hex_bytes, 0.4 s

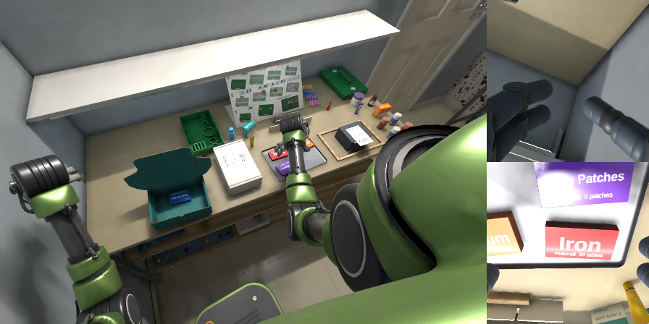R 208 804 644, -12 97 21, -86 0 -51, 112, tips 0 -65 145, 12 64 147, -12 64 147. L -520 587 340, -21 76 61, -80 22 -56, 25, tips 0 21 145, 12 -20 147, -12 -21 147. Base. Head -28 55. Camera 1710, 0 82 57, 100 0 0

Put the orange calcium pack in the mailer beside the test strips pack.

8424509228627E87931CD8008008008008008008008008008007FB800800800800CD2800800800800800800800800800800800800800800
